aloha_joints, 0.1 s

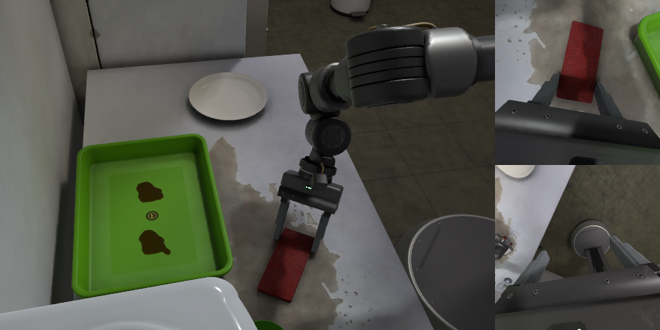R joints 142 -15 -115 79 -58 56 -171, 448 89 1129, 0 0 -100, 0 -100 0, 110. L joints 96 51 -138 102 -80 -21 67, 399 573 758, -12 57 -81, 98 20 0, 65. Torso joints 662. Camera 181 1109 1521, 38 -60 -71, -83 -56 3
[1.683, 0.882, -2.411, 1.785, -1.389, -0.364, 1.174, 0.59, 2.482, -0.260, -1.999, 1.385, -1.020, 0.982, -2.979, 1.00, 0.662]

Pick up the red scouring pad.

[1.683, 0.882, -2.411, 1.783, -1.388, -0.364, 1.173, 0.50, 2.482, -0.261, -2.000, 1.384, -1.020, 0.983, -2.980, 1.00, 0.661]
